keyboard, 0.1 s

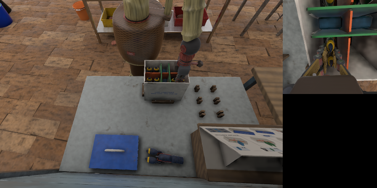R 203 671 452, 1 100 -1, 4 1 100, 13. Base. Camera 821, -3 88 48, 100 4 0

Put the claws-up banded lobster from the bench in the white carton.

> d1 f1 z10
